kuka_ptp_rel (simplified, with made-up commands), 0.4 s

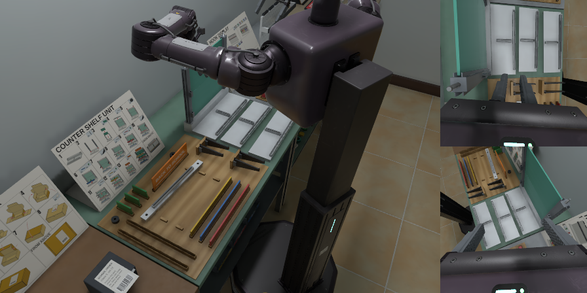R joints 118 44 -129 61 -73 66 14, 575 -290 469, -6 64 -77, 100 10 0, 110. L joints 100 37 -107 93 -59 18 80, 527 82 341, 1 -37 -93, -94 -32 12, 22. Torso joints 888. Base. Camera -538 777 1137, 59 -43 -69, -59 -81 0

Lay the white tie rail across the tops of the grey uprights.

R: PTP_REL {A1 -0.03, A2 -0.04, A3 -0.02, A4 -0.06, A5 0.02, A6 0.03, A7 -0.01}
L: PTP_REL {A1 -5.68, A2 16.21, A3 -3.98, A4 11.48, A5 4.84, A6 -5.21, A7 -9.12}
L: GRIP(27.7)
